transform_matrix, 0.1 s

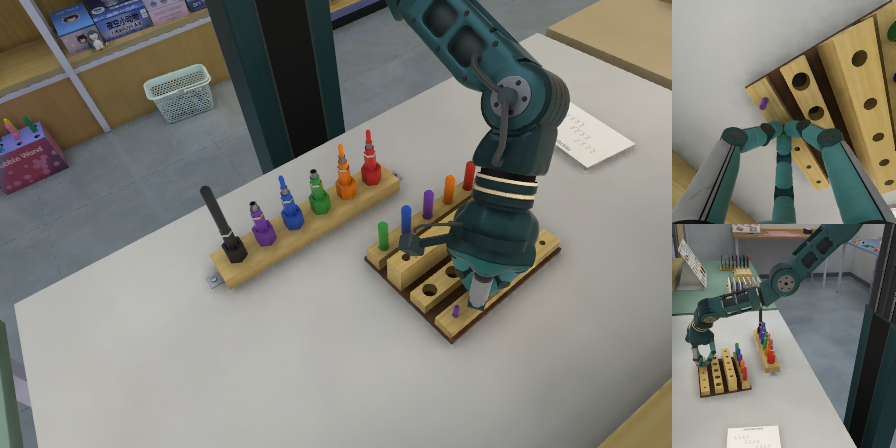R 585 -134 43, 0 1 -100, -53 85 1, 4, tips 0 -11 153, 8 5 153, -8 5 153. Camera 746 -411 546, -56 31 -77, 59 80 -11
matrix: -0.851 -0.526 0.000 0.585 -0.526 0.851 0.007 -0.134 -0.003 0.006 -1.000 0.043; gripper: 0.004; thumb: 0.000 -0.011 0.153; index: 0.008 0.005 0.153; middle: -0.008 0.005 0.153

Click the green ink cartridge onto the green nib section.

matrix: -0.851 -0.526 0.001 0.584 -0.526 0.851 0.003 -0.134 -0.002 0.002 -1.000 0.063; gripper: 0.000; thumb: 0.000 0.001 0.146; index: -0.006 -0.004 0.142; middle: 0.008 -0.005 0.142
